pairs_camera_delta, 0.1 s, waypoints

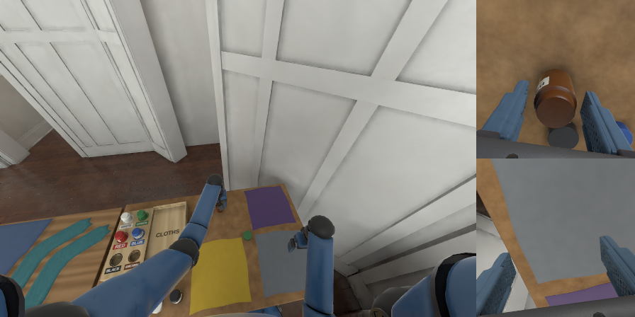R 276 387 686, 0 71 71, -100 2 -3, 94. L -108 269 905, 0 71 70, -99 12 -12, 59. Base. Camera 875, 0 -71 -71

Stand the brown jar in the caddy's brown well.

R: position x=+0 y=+1 z=+0 rotation rx=+0.0 ry=+0.0 rz=+0.1 | L: position x=+0 y=+0 z=+0 rotation rx=-0.1 ry=+0.0 rz=+0.0 grip=-4 | base forward=+0 left=+0 turn_left=+0.0
